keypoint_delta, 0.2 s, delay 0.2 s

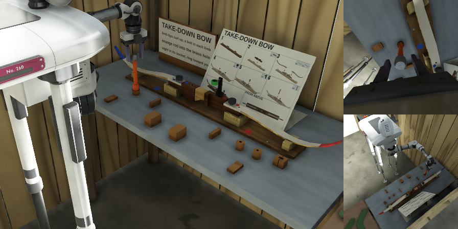R -157 695 1608, 0 100 0, 82 0 57, 56. Base. Camera 1682, 1 53 85, 100 -1 0

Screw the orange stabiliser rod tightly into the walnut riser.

R501504499530500525465500479
